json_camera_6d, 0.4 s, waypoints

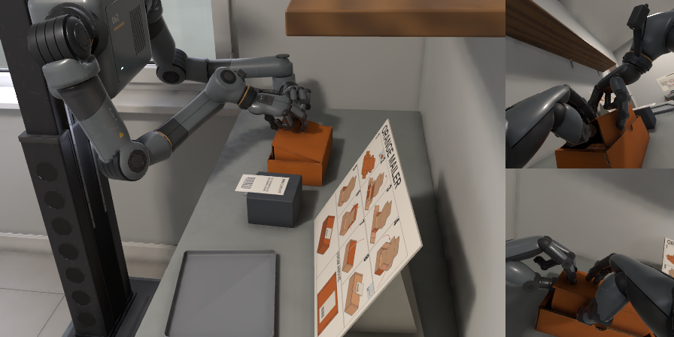R 102 -115 1543, 44 65 62, 86 -11 -50, 54, tips 16 11 123, 26 79 125, 6 84 124, -13 40 66. L 118 -142 1580, 2 87 -50, -30 48 83, 1, tips 13 -37 123, 24 -54 123, 6 -55 120, -14 -43 56. Base. Camera 778, -5 -86 -50
{"right": {"position": [0.102, -0.115, 1.543], "rotation": [0.259, -0.749, 0.610, 0.862, -0.106, -0.496], "gripper": 0.054, "thumb": [0.016, 0.011, 0.123], "index": [0.026, 0.079, 0.125], "middle": [0.006, 0.084, 0.124], "ring": [-0.013, 0.040, 0.066]}, "left": {"position": [0.118, -0.142, 1.580], "rotation": [-0.955, -0.127, -0.269, -0.296, 0.480, 0.826], "gripper": 0.001, "thumb": [0.013, -0.037, 0.123], "index": [0.024, -0.054, 0.123], "middle": [0.006, -0.055, 0.120], "ring": [-0.014, -0.043, 0.056]}, "base": [0.000, 0.000, 0.000]}

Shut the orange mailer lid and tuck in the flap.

{"right": {"position": [0.104, -0.112, 1.545], "rotation": [0.261, -0.751, 0.607, 0.866, -0.095, -0.490], "gripper": 0.037, "thumb": [0.017, 0.019, 0.123], "index": [0.027, 0.077, 0.124], "middle": [0.006, 0.081, 0.124], "ring": [-0.013, 0.041, 0.062]}, "left": {"position": [0.124, -0.146, 1.588], "rotation": [-0.955, -0.127, -0.269, -0.296, 0.480, 0.826], "gripper": 0.004, "thumb": [0.013, -0.036, 0.123], "index": [0.024, -0.056, 0.123], "middle": [0.006, -0.057, 0.120], "ring": [-0.014, -0.043, 0.056]}, "base": [0.000, 0.000, 0.000]}
